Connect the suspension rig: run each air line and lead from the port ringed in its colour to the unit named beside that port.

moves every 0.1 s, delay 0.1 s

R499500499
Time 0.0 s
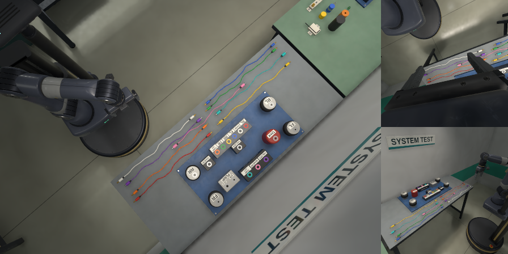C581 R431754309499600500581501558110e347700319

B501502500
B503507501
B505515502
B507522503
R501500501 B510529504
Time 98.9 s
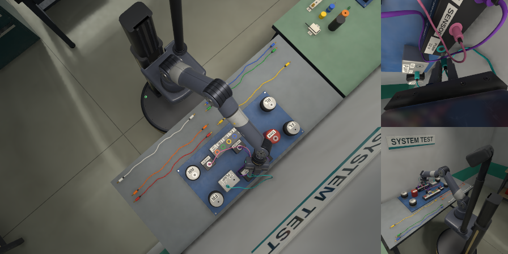C581 R580819231496582443600500493015e528734318

R499508500
R499508501
R499508500
R499508501
R499508500
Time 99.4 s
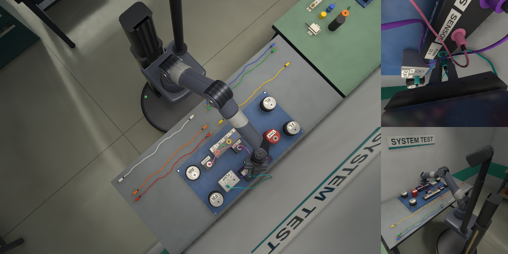C581 R580823231496582442600500493015e529735317

hold
hold
R499509500
R499513500502500500500
R499516500503500500500
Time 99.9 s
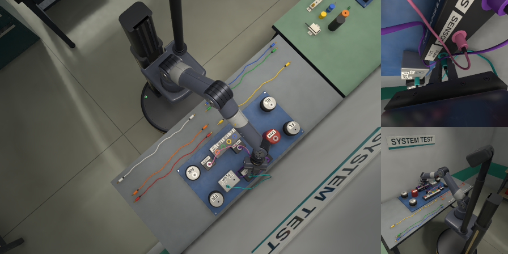C581 R580825231496581442600500493015e530736317

R499517500
R499520500503500500500
R498521500504500500500
R498522499
R498520499
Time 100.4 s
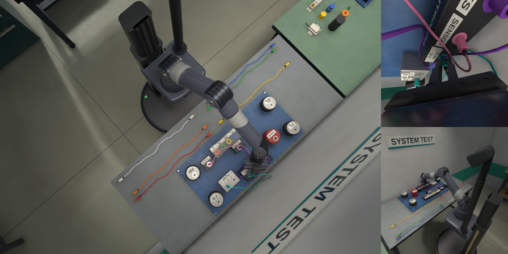C581 R580825231496581442600499493015e530737317

R498515499503500501500
R498508500502500501500
R498502500501500500500
R498497500
hold
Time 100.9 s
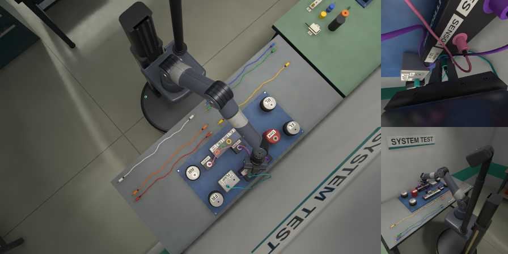C581 R580825231496581442600500493015e530736317

R498496500
hold
hold
R499499501500500500500
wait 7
R499499500500500500511
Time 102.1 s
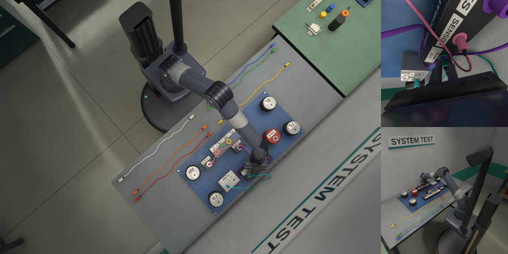C581 R580825231497582443600499493015e530736317

hold
hold
hold
R499498502500500500504
R499491505499500500500
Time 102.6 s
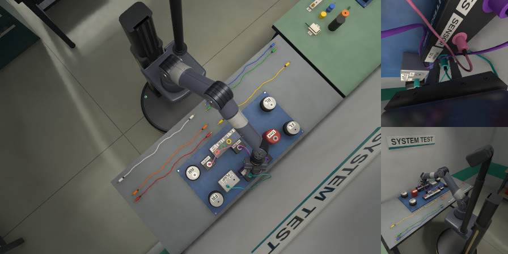C581 R580825231496582443600499493030e530736317

R499481510
R500468515
R500457517501501500500
R500447515504502500500
R500441511507503500500
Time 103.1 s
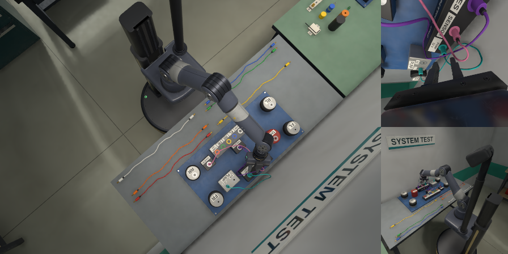C581 R580809237496582443600500492030e527729323

R499439507512506499500
R494441507516508498500
R482450515517508497500
R470460525517508497500
R459476533516508496500
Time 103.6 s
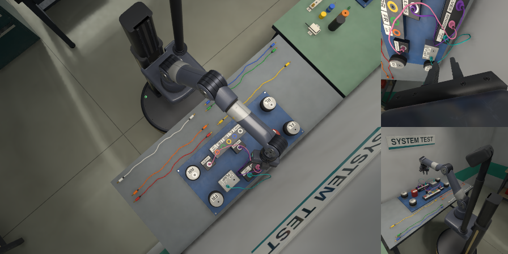C581 R574778245493595469598500478030e520722325

R454492536516508496500
R451503538517509496500
R452510538517509495500
R452514539516509494500
R453516538516508494500
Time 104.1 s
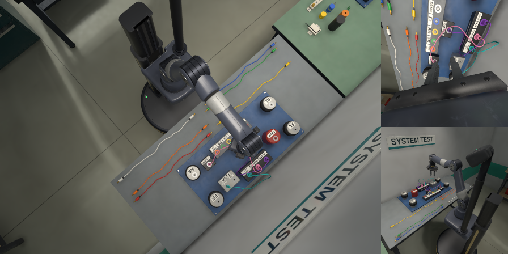C581 R549779266500600499593499463030e501709335

R454518537516508494500
R453520537516509493500
R455522537515509493500
R456524536515508493500
R457526535515508492500
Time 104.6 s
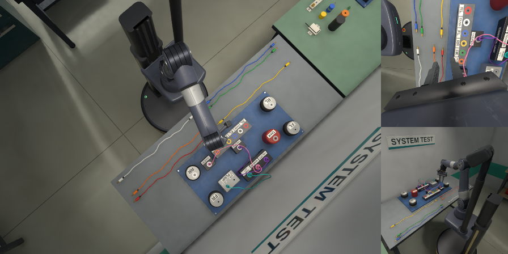C581 R528789284514596523587500450030e489704343

R457529535515508491500
R460533533514508491500
R463537532513508491500
R467543529513508490500
R472547525513508490500
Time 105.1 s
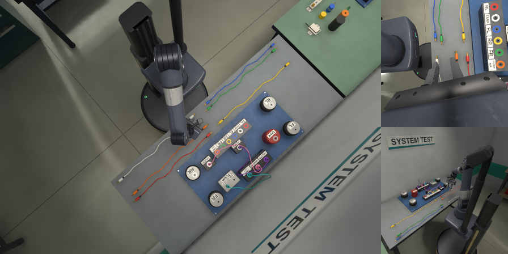C581 R505809304538581545577499436030e479704340

R481550519513508490500
R490548512512508490500
R496541507511507489500
R499530503509506490500
R500517501505504494500
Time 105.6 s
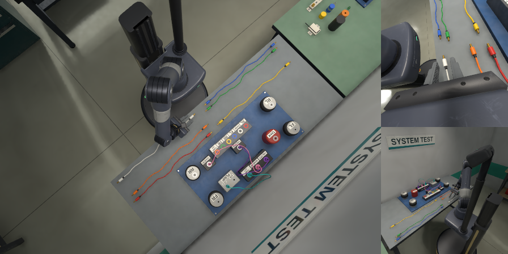C581 R500831310558562553568500427030e472716317

R500506500502502498500
hold
R500500500
R500500500500500500500
hold
R500500501500500500493
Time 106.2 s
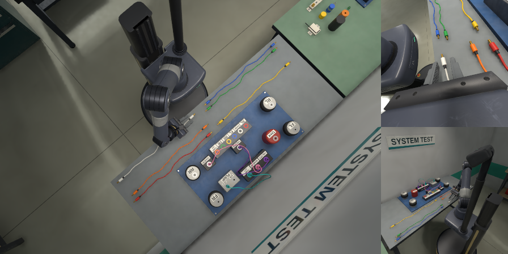C581 R500834310562557554566500424030e469721310

R501501503
R503504505500499500500
R505508508500498500500
R505511510500497500500
R504514509500497500500
